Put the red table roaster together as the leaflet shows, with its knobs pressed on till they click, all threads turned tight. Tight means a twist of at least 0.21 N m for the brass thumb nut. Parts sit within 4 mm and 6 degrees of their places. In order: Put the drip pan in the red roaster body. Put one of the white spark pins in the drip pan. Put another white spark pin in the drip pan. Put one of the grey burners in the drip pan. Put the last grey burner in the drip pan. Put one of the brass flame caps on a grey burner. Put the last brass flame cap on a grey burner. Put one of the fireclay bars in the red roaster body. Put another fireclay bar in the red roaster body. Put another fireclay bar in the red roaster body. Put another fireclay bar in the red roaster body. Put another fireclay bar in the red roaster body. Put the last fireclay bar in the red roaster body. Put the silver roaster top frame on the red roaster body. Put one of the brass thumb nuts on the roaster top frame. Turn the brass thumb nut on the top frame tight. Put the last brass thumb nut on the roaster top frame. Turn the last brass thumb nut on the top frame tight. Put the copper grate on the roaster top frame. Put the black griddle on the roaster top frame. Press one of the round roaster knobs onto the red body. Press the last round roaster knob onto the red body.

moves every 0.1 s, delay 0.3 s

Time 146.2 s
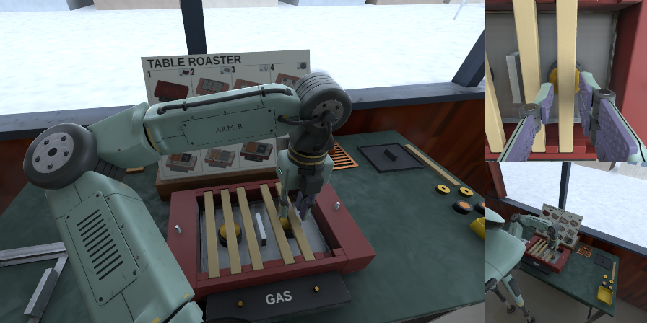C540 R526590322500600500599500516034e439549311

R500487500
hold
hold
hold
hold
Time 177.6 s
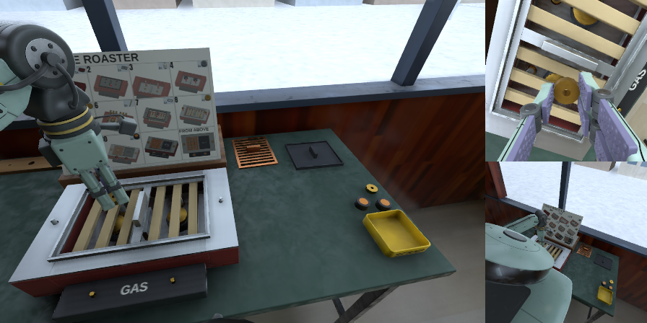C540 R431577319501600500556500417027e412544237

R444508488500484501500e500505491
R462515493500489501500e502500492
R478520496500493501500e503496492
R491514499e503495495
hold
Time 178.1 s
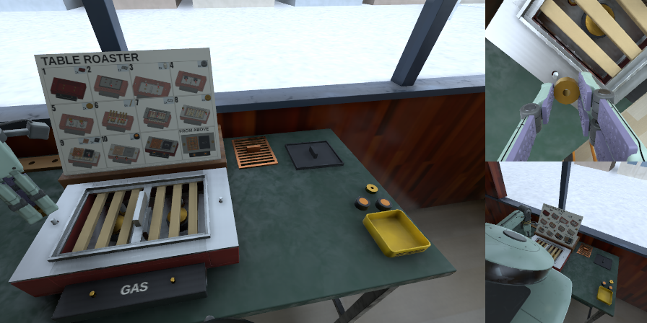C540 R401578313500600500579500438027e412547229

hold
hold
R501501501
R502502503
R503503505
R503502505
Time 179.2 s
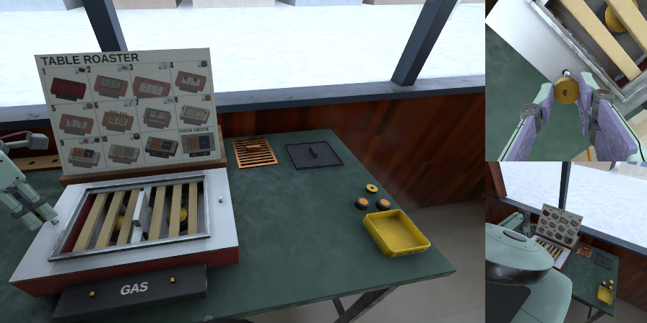C540 R398584314500600500581500441027e413546228

R501503502
R501503501
R501502501
R500503500
R500504500
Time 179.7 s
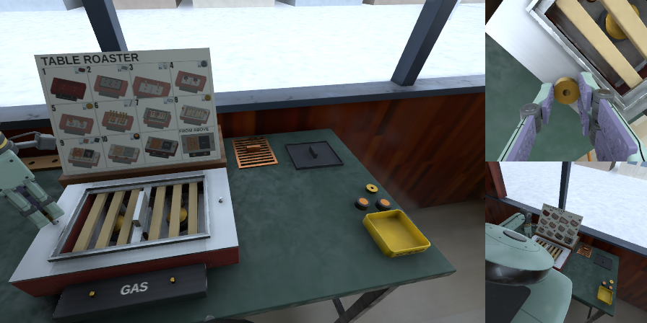C540 R399586316500600500581500441027e412546229

R500504500
R500506500
R500508500
R500500500
hold
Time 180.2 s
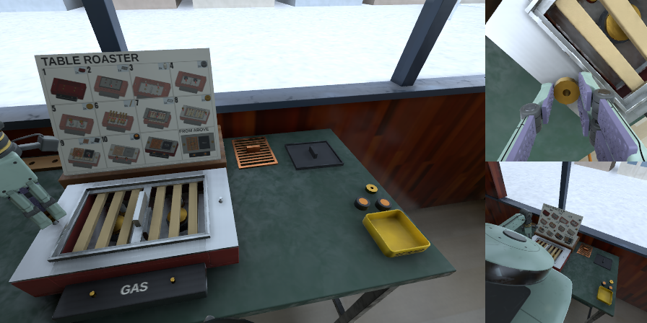C540 R400587317499600500581501441027e412547230

hold
hold
hold
hold
hold
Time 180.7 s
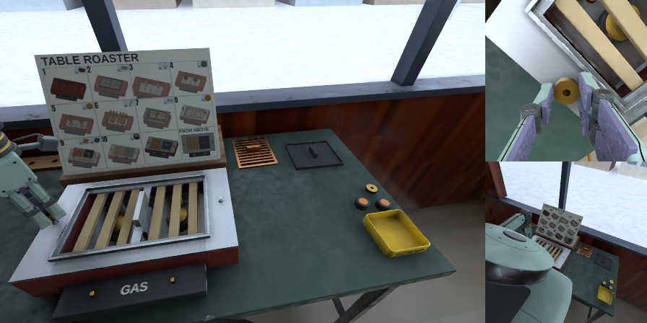C540 R400587316500600500581500441027e412547230

R500501500
R500502500500500499500
R500502501
R500501502
R500500501
R499500501
R499500500
R499500500
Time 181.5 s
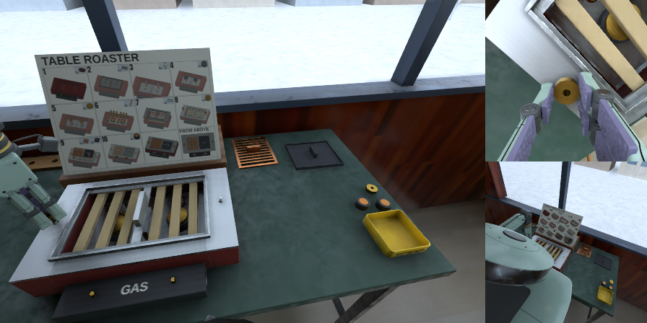C540 R400587317501600500581499441027e412547230

R499500499
R500500499
R501500499
R502499500
R501499501
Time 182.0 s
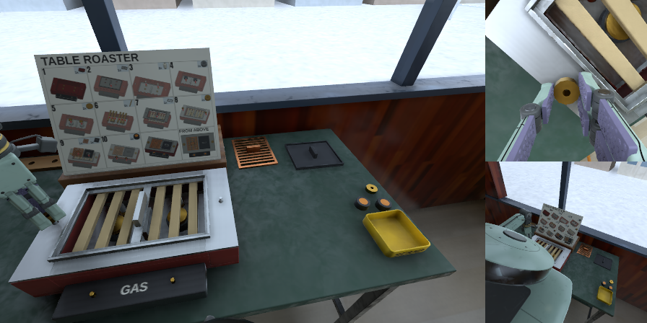C540 R399587316501600500581499441027e412548230

R501500501
R501500501
hold
hold
hold
R500502500
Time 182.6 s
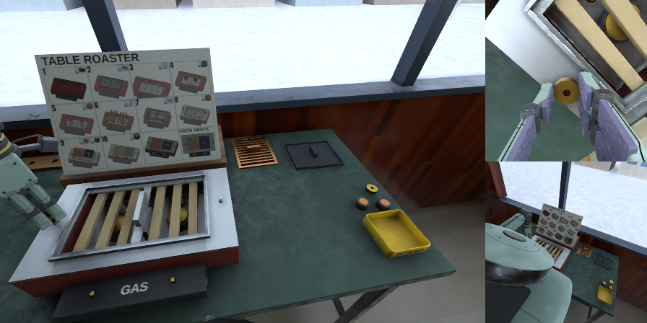C540 R400587316500600500581500441027e412548230

R499504500
R499505500
R500504500
R500502500
hold
hold
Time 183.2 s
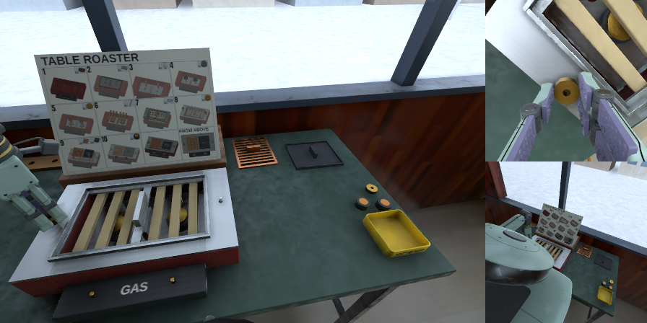C540 R399589316501600500581500441027e412548229

R500500500
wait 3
R500501500500523500504
R500501500500546500500e496510503
R500501500500555500500e500500501
R500501500500555500500e500500500
R500501500500556500500e501497499
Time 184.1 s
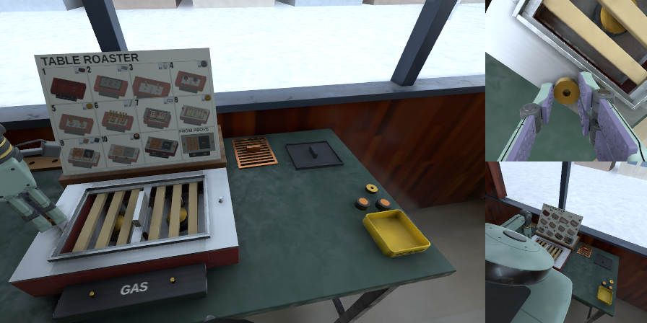C540 R400589316501600500566500425027e411550229

R499501500500557500500e500500500
R499501500500556501500e499503500
R499501500500556501500e500500500
R499501501500555500500e499503500
R499501501500555500500e500500500
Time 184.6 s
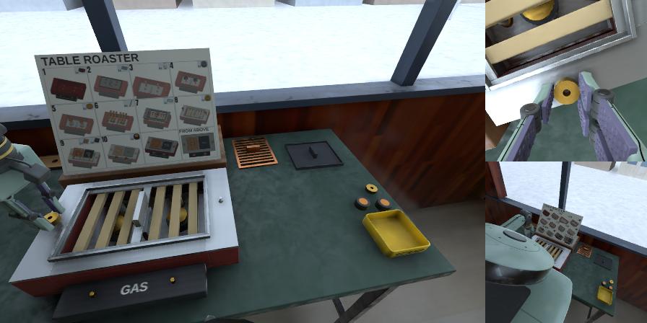C540 R400589316501600499470500405027e411550230

R499501501500556500500e501498499
R499501501501555500500e500501499
R499501501501556500500e501499498
R499501501501556500500e499502500
R499501501501556500500e500501499
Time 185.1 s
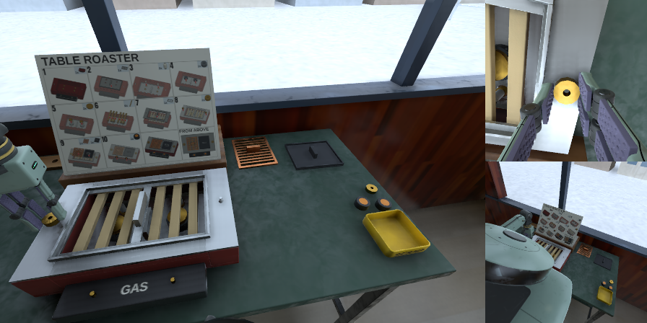C540 R400589316500600499403500477027e411550230

R499501501501555500500e500500499
R499501502500555500500e498506501
R499501502500557500500e500500500
R499501502501555500500e500500499
R500501502501556500500e501498498
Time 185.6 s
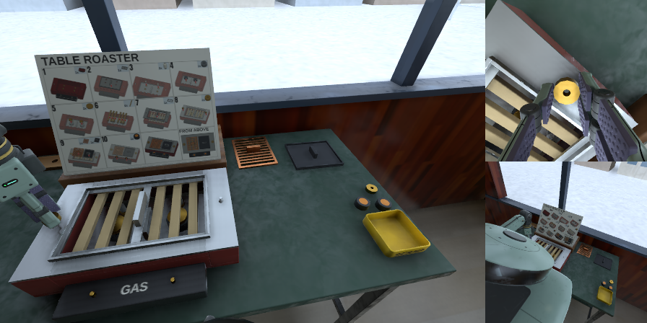C540 R400589316500600500430500571027e411550229

R500501502501555500500e500500500
R500501502501556500500e498506501
R500501501501555500500e500501500
R500501501501555500500e500501500
R500501501501556500500e497508502
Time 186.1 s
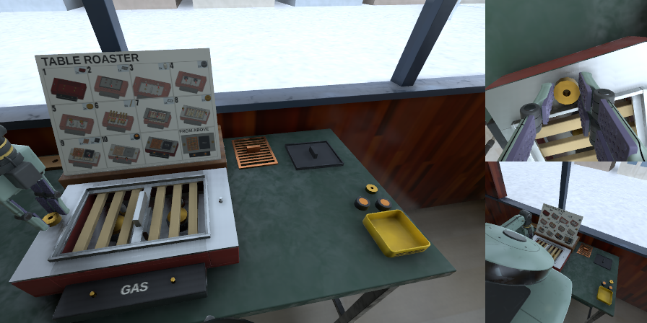C540 R399589316500600500525500597027e411550229

R500501501500552500511
R500501501500532500500
R500500501501505500500
R500499500501475500500e503492496
R500500499500453500500e506484495
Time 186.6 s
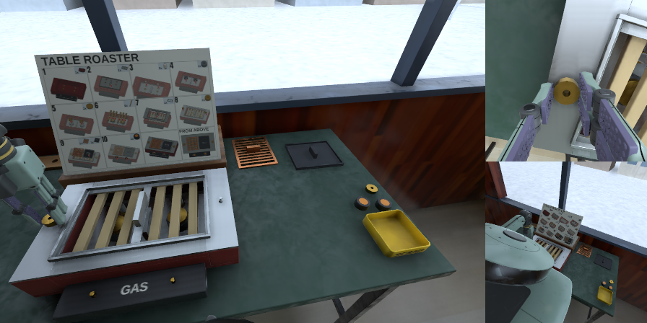C540 R399589316500600500594500535030e410553230

R500500500500443500500e507481496
R500500500500441500500
R500499500500440500500e507482497
R500500500501440499500e508480497
R500500500501442500500e504491498
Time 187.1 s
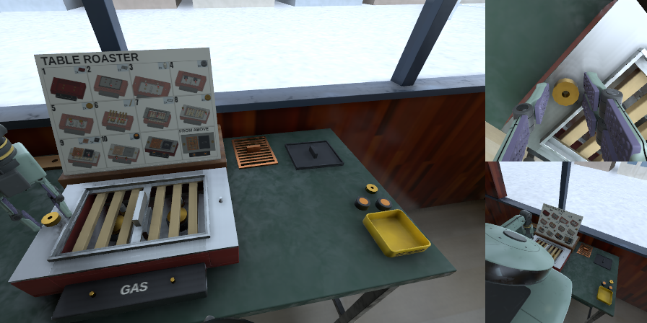C540 R399589316500600500554500584038e411549229

R500500500500441500500
R500500500500441500500e499503501
R500499500500442500500
R500501500500441500500e498504501
R500500500500441500500
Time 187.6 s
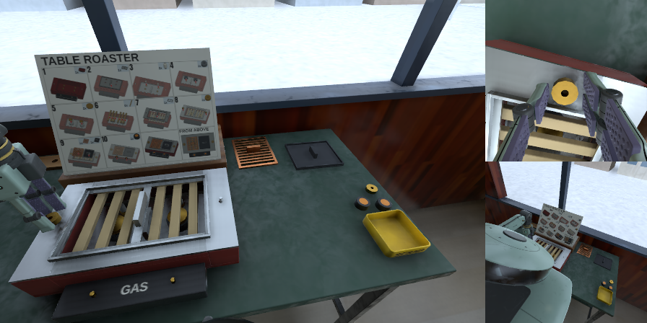C540 R399589316499600500450500587038e414543228

R501500500500442500500e500499500
R500499500500442500500e500500500
R500500500501441500500e499502501
R500501500500441500500e500501500
R500500500500441499500e500500500
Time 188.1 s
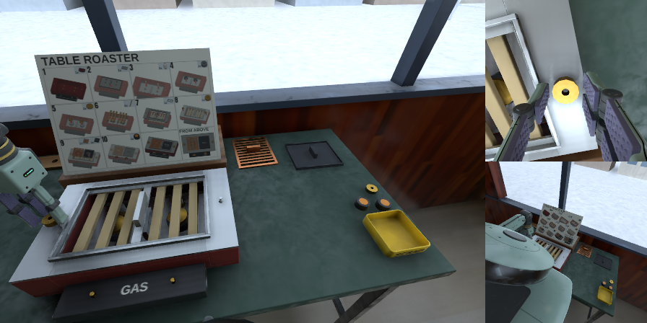C540 R400589316499600499400499497038e414543229

R500500500500441500500e499502500
R500500500500441500500
R500500500500442500500e500500500
R500500500500441500500
R500500500500441500500e499503499
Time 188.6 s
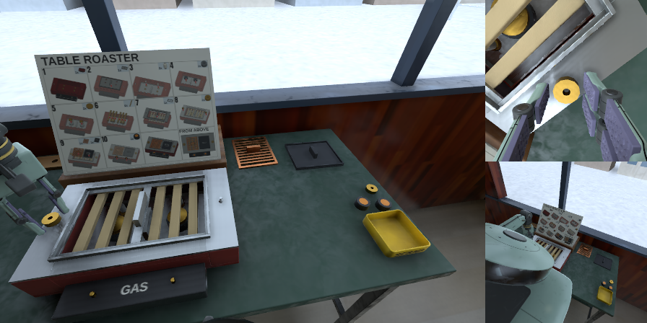C540 R400589316500600499456499410038e414544229

R500500500500441500500
R500500500501446500482e498505499
R500500500500468500500
R500501500500495500500
R500500500500525500500
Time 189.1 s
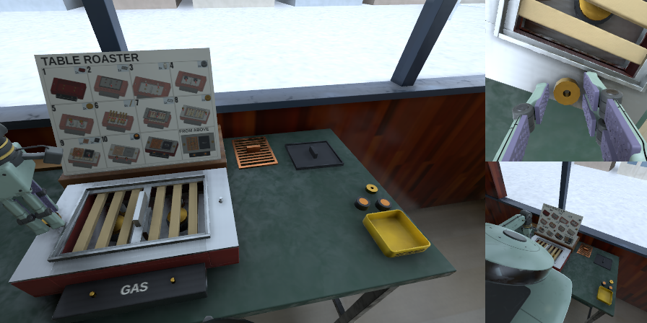C540 R400589316500600500559499419038e414543229

R499500500500547500500
R500500500500556500500e493517504
R500500500500559500500e496511502
R500500500500559500504e500500500
R500500500500558500500e500501500
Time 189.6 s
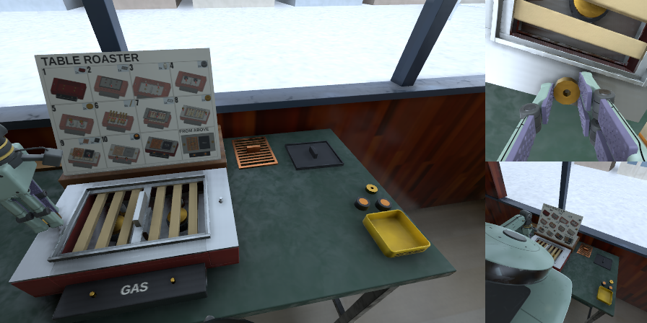C540 R399589316500600500534499406028e412548229

R500500500500558500500e501497499
R499500500500559500500e500500500
R499500500500559500500e500501500
R499500500500560500500e500500500
R499500500501558500500e499503500
